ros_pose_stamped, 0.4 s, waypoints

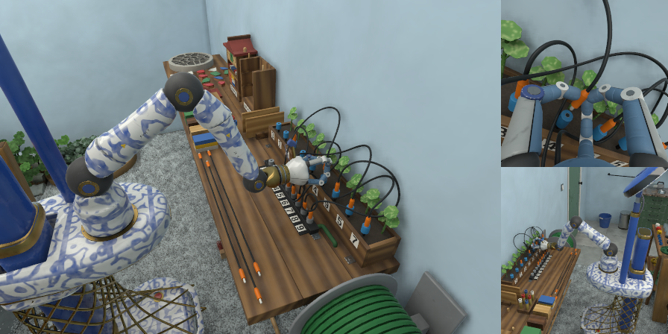R 746 -72 164, 100 0 -3, 0 -100 4, 6, tips 0 -14 131, 7 8 130, -5 7 130. Base. Camera 279 -726 750, 24 76 -61, 95 -32 -3
pose: {position: {x: 0.7460, y: -0.0723, z: 0.1642}, orientation: {x: 0.719, y: 0.014, z: 0.695, w: 0.013}}
gripper: {position: 0.0062}
thumb: {thumb_x: 0.0000, thumb_y: -0.0142, thumb_z: 0.1312}
index: {index_x: 0.0072, index_y: 0.0076, index_z: 0.1303}
middle: {middle_x: -0.0047, middle_y: 0.0072, middle_z: 0.1301}
base: {forward: 0.0000, left: 0.0000, turn_left: 0.000}

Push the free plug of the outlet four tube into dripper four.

pose: {position: {x: 0.7459, y: -0.0712, z: 0.1610}, orientation: {x: 0.718, y: 0.014, z: 0.696, w: 0.012}}
gripper: {position: 0.0197}
thumb: {thumb_x: 0.0000, thumb_y: 0.0107, thumb_z: 0.1122}
index: {index_x: -0.0178, index_y: -0.0110, index_z: 0.0998}
middle: {middle_x: 0.0194, middle_y: -0.0114, middle_z: 0.0995}
base: {forward: 0.0000, left: -0.0001, turn_left: 0.000}
